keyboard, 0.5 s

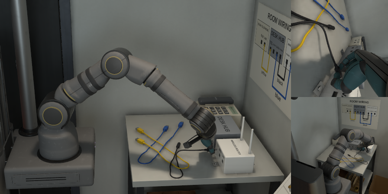R 242 736 1265, 44 90 5, -12 0 99, 3, tips 15 27 90, 15 48 92, 6 37 55. Base. Camera 767, 1 39 92, 100 -2 0

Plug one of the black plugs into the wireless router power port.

> d2 w1 x3 thumb 1 16 -9 index 4 -13 -10 middle 0 1 -1
